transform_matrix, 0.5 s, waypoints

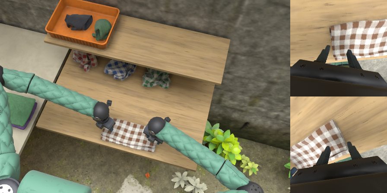R 585 -196 52, 5 7 -100, -26 -96 -8, 54. L 581 62 53, 4 -4 -100, -30 -95 2, 54. Base. Camera -19 -317 1705, 45 12 -89, 28 -96 1
right matrix: 0.965 -0.259 0.049 0.585 -0.262 -0.963 0.066 -0.196 0.030 -0.076 -0.997 0.052; gripper: 0.054
left matrix: 0.952 -0.304 0.042 0.581 -0.302 -0.952 -0.039 0.062 0.052 0.025 -0.998 0.053; gripper: 0.054
base: 0.000 0.000 0.000

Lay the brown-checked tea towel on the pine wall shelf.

right matrix: 1.000 -0.006 0.002 0.604 -0.006 -0.997 0.074 -0.196 0.002 -0.074 -0.997 0.034; gripper: 0.058
left matrix: 1.000 -0.001 0.000 0.597 -0.001 -0.998 -0.064 0.063 0.000 0.064 -0.998 0.035; gripper: 0.058
